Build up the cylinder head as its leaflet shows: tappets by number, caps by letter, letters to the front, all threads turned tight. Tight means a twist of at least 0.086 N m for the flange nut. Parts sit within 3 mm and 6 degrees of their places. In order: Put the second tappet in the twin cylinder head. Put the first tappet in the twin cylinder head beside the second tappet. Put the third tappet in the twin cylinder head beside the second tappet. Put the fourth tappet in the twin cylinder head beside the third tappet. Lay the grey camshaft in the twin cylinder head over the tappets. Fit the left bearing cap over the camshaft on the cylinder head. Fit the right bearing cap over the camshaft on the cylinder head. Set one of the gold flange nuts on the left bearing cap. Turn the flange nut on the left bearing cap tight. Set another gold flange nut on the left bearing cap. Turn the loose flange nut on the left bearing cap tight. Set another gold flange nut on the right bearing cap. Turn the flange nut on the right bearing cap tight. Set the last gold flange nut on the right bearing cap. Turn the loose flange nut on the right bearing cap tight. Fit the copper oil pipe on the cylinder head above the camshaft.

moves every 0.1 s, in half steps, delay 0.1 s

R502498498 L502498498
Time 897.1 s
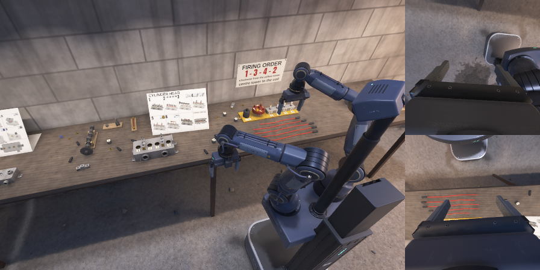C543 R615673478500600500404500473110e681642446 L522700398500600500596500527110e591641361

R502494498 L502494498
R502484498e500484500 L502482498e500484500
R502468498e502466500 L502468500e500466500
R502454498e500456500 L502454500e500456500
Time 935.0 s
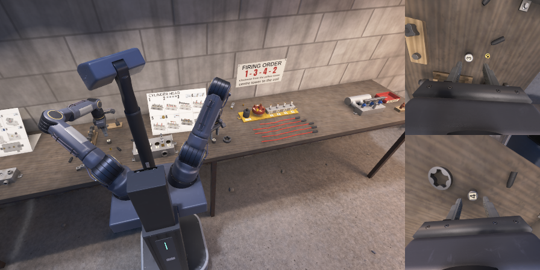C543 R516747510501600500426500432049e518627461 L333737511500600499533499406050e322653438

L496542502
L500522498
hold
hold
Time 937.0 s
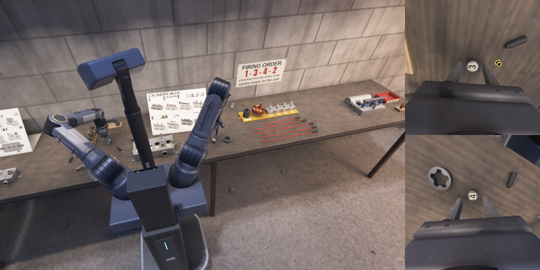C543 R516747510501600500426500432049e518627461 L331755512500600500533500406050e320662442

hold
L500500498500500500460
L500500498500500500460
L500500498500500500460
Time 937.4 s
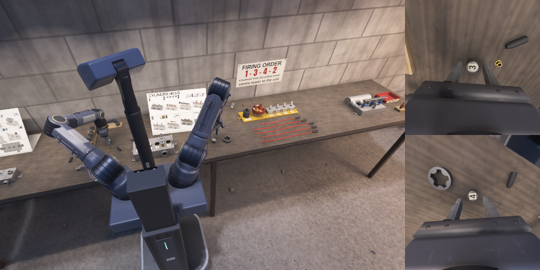C543 R516747510501600500426500432049e518627461 L331756512500600500533500406050e320662442

L500498498500500500460
L500498498500500500469
hold
L502490498
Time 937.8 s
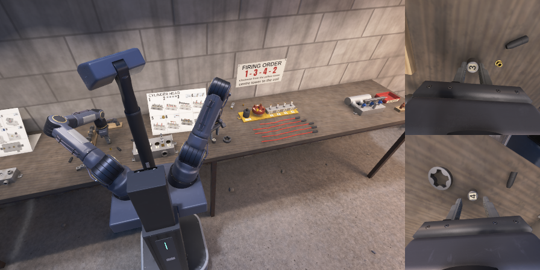C543 R516747510501600500426500432049e518627461 L331756512500600500533500406029e320663442

L500476498
L500466498
L500462498
L502470500
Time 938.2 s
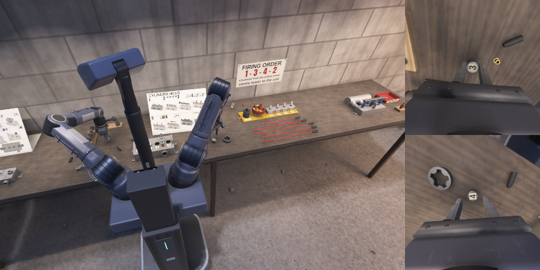C543 R516747510501600500426500432049e518627461 L331751512500600500533500406029e320660441

hold
L500496498
hold
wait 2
L500482498
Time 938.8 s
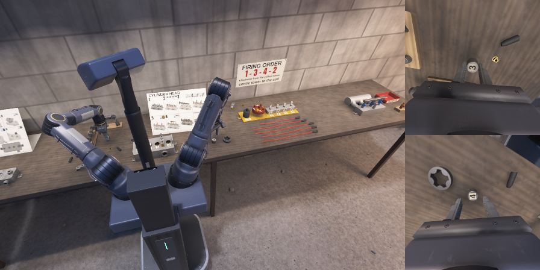C543 R516747510501600500426500432049e518627461 L331748512500600500533500406029e321658441

L502462498
L508434497
L519414494e514462482
L546408489500502500500e520454480
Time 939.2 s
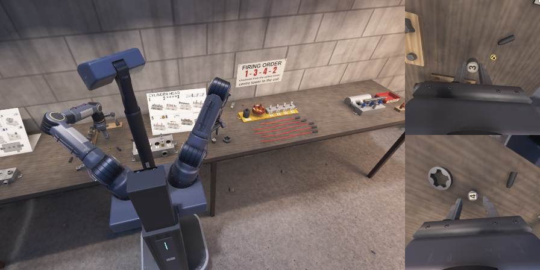C543 R516747510501600500426500432049e518627461 L332741512500600500533500406029e322654439

L573418482500504500500e526452485
L597436477e529454489
L610454475500504500500e530464498
L618464471500504500500e532468504
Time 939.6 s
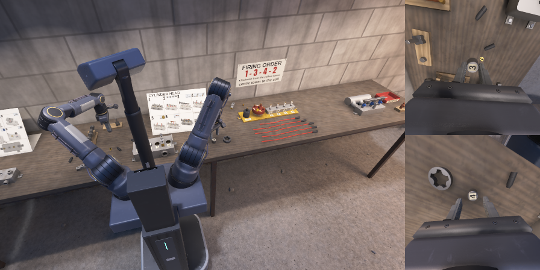C543 R516747510501600500426500432049e518627461 L346724509500600500532500405029e327644435

L620472470500504500500e533474512
L624480470500504500500
L626484470500504498500
L624488472500504498500
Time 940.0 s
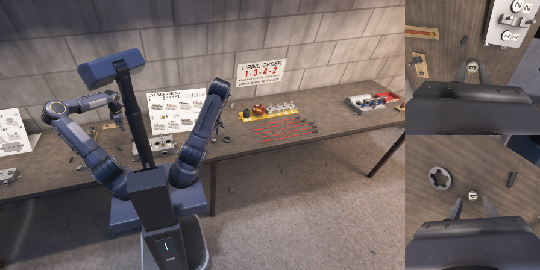C543 R516747510501600500426500432049e518627461 L372718502499600501529501404029e335638437

L626490470498504498500
L627492468498504500500e545498546
L622492470500504500500e549502548
L610492473500504500500
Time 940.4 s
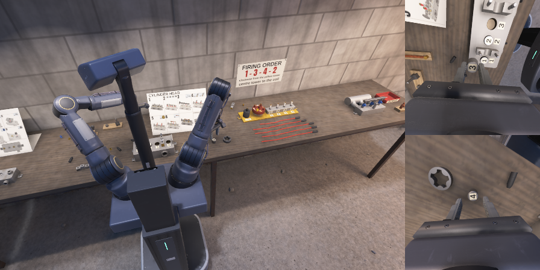C543 R516747510501600500426500432049e518627461 L398716496500600500526500403029e344635444

L589498478500504498500
L568518484
L548540487500502498500
L523550493
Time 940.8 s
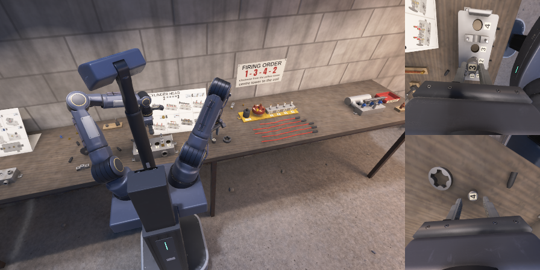C543 R516747510501600500426500432049e518627461 L419717491500600500524500403029e354636453

L507552495
L498554498
L498552498e501524524
L498546498e501524522
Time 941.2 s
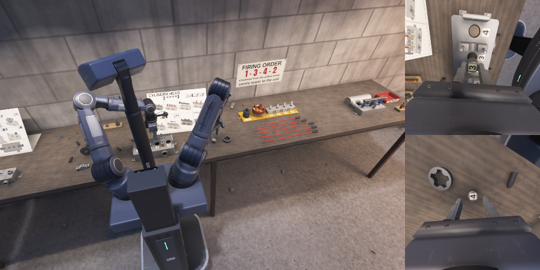C543 R516747510501600500426500432049e518627461 L422728491500600500523500403029e357640458

L498534498e502518516
L498518498
hold
hold
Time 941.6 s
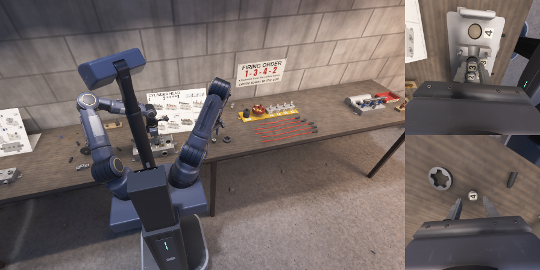C543 R516747510501600500426500432049e518627461 L422736491500600500523500403029e357643461

hold
hold
hold
L496498498
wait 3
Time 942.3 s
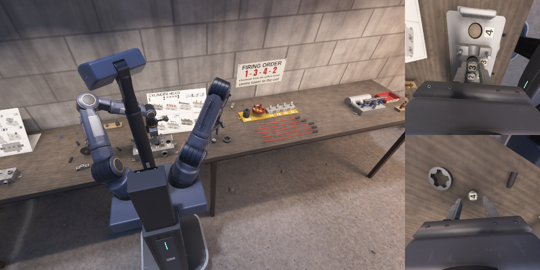C543 R516747510501600500426500432049e518627461 L421736491500600500523500403029e357643461

L500500498
L500504498
L500508498
L500510498
L498510498
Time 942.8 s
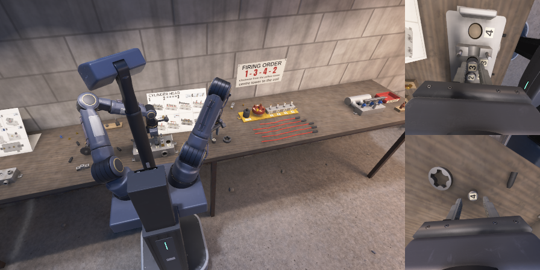C543 R516747510501600500426500432049e518627461 L422737491500600500523500403029e357644462

L498510498
L498510496
L498510496
L498510498
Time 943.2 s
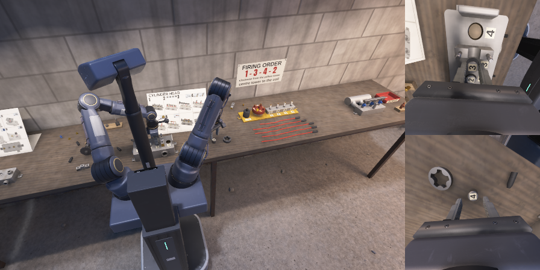C543 R516747510501600500426500432049e518627461 L422740491500600500523500403029e358645463

L500510498
L500510498
L498508498
L498506498
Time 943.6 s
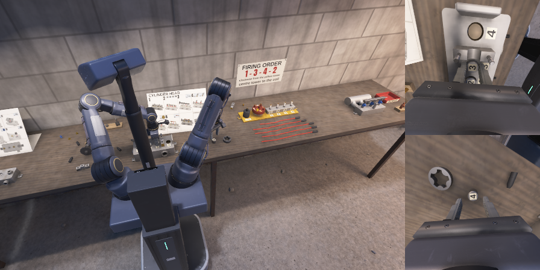C543 R516747510501600500426500432049e518627461 L422742491500600500523500403029e358646464

hold
L498498498
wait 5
L498500498500500500511
hold
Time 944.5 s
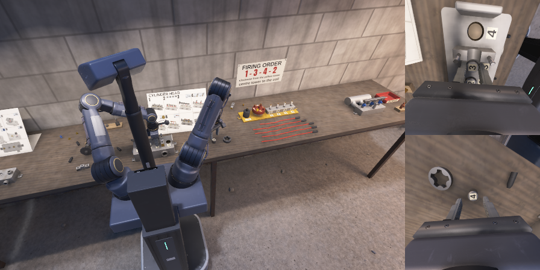C543 R516747510501600500426500432049e518627461 L422743491500600500523500403029e358646464

hold
hold
L500498498
L500488498
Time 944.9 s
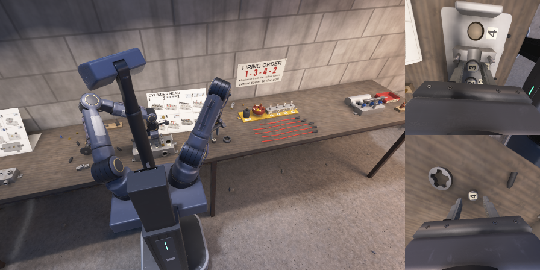C543 R516747510501600500426500432049e518627461 L422743491500600500523500403040e358646464

L498474498
L498448498
L498422498
L494412497
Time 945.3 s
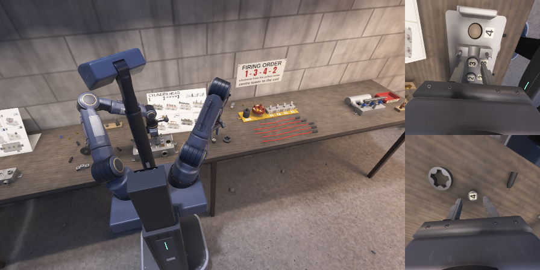C543 R516747510501600500426500432049e518627461 L422735491500600500523500403040e358643462

L488424499498496500512
L472444501496490500500
L451468502494484499500e467492472
L427488504492476497500e453500468
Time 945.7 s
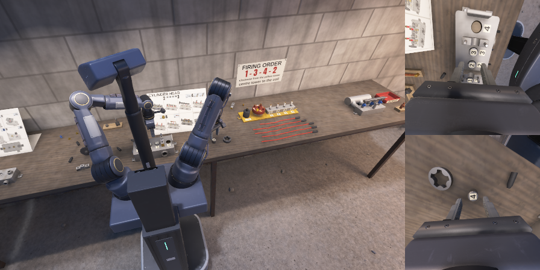C543 R516747510501600500426500432049e518627461 L417721491500600498528498404040e355637454

L407500505491468495500e448502464
L395504506491464495500e447502458
L392506508491462495500
L388506509489460495500
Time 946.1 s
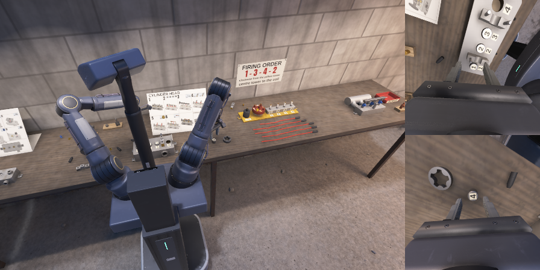C543 R516747510501600500426500432049e518627461 L398721493505600492549491414052e344637446

L390506509489462493500
L388508509491462491500
L390508509491462491500
L388508509491462491500e463520476
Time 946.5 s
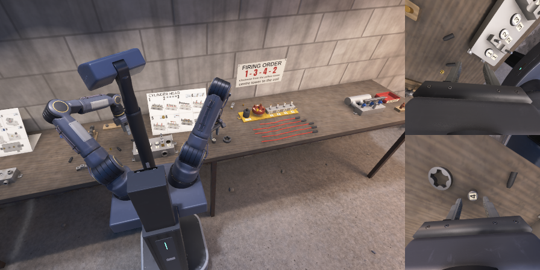C543 R516747510501600500426500432049e518627461 L374722496514598487571481432052e335638437

L390510509493462491500e462526481
L390512511493462489500
L394512512495462489500
L390514511495460489500
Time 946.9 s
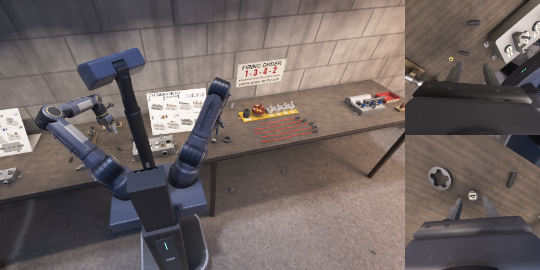C543 R516747510501600500426500432049e518627461 L350725499526596487585471456052e327643433

L392514512495462489500
L394514514497462490500
L392514514497462488500
L392512514499462488500e469560510
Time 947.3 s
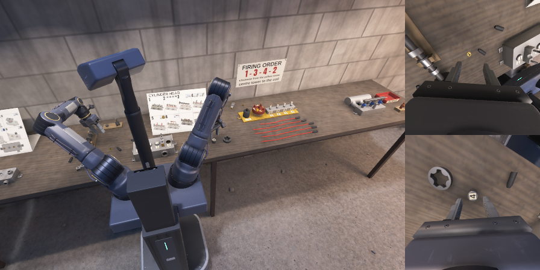C543 R516747510501600500426500432049e518627461 L327728502537593493591462483052e321650432

L391514516499462488500
L400512514501464490500
L406512513501466490500
L420518511501472492500
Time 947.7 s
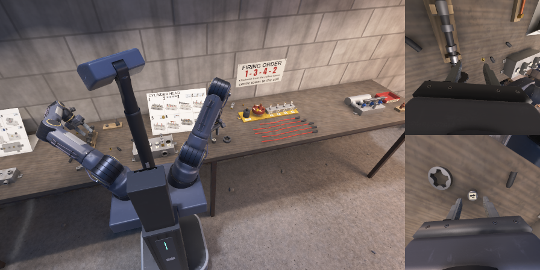C543 R516747510501600500426500432049e518627461 L305730506546589504588454508052e315663435

L441528509501480494500
L465532506502488496500
L486530502502494500500
L496520500
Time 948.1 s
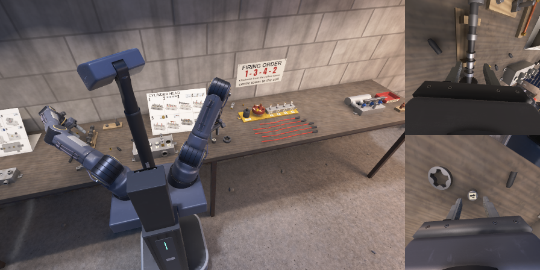C543 R516747510501600500426500432049e518627461 L293737508549586511584450519052e314676441

L502508498
L502500498500500500500
hold
hold
L502498498
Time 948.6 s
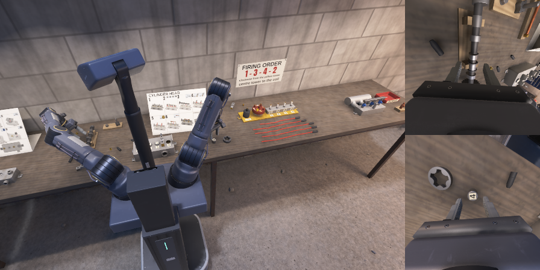C543 R516747510501600500426500432049e518627461 L293739508549587511584450519052e314678441

hold
L502498498
L504498498
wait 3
R500508498
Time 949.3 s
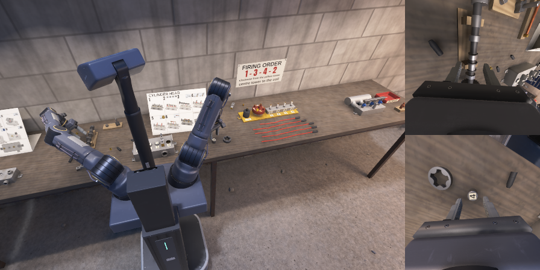C543 R516747510501600500426500432049e518627461 L293739508549587511584450519052e314677441

R500518498
R500530498500500502500
R502534496
R502530498
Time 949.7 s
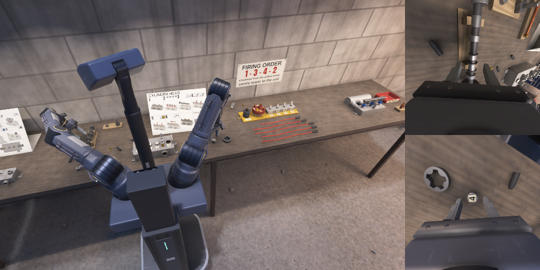C543 R516752510500600500426500432049e518629464 L293739508549587511584450519052e314677441

R500522498502500500500
R500510498
hold
R502500498
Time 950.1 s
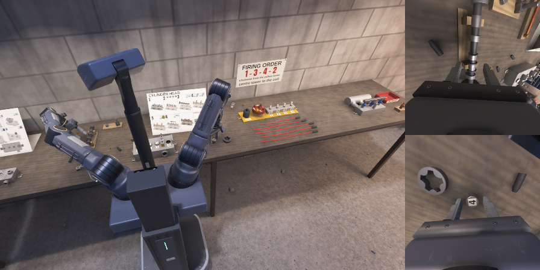C543 R516756510500600500426500432049e519631467 L293739508549587511584450519052e314677441

R502500498500500500460
R500500498500500500460
R500498498500500500460
R500498498500500500460
hold
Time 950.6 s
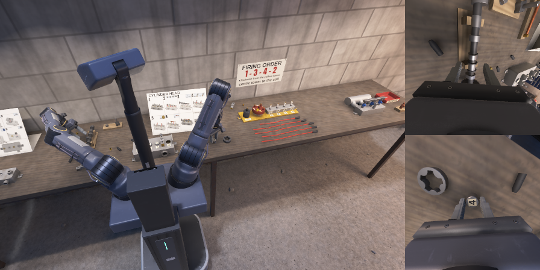C543 R516756510500600500426500432029e519631467 L293739508549587511584450519052e314677441

hold
R502496498
R502484498
R502472500
R500466500
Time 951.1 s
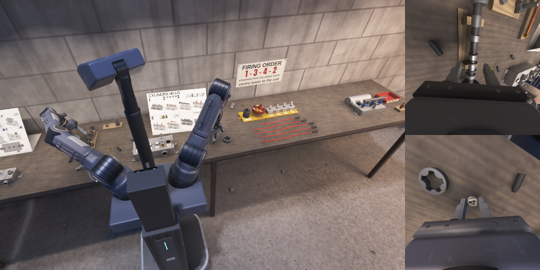C543 R516754510500600500426500432028e519630466 L293739508549587511584450519052e314677441

R500466498
R500478498
hold
hold
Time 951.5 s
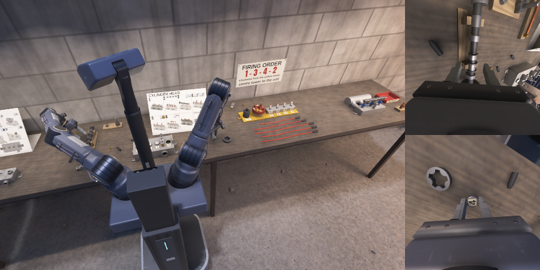C543 R516748510500600500427500432028e518627462 L293739508549587511584450519052e314677441

hold
R502484498
R500466498
R496440498
